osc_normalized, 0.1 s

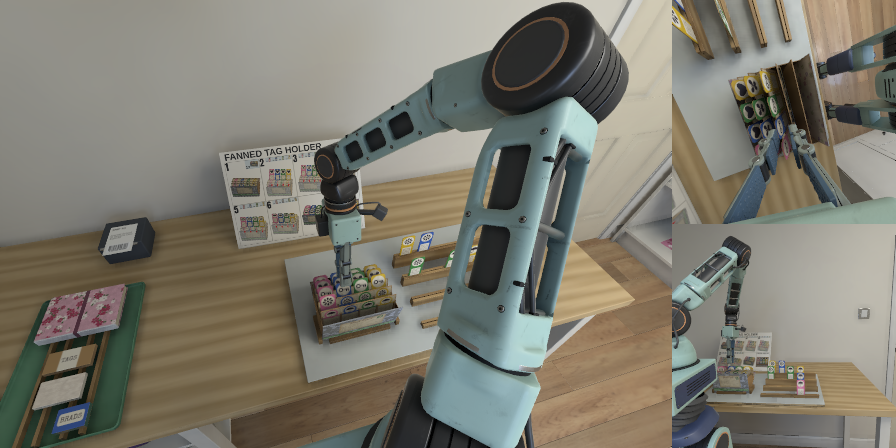R 422 -18 175, -20 0 -98, -98 1 20, 20. Base. Head -15 45. Camera -1 113 784, 68 -18 -71, -26 -97 0

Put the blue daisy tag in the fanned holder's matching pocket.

[0.049, -0.134, 0.001, 0.003, -0.024, 0.000, 0.71, 0.000, 0.000, 0.000, 0.000, 0.000]
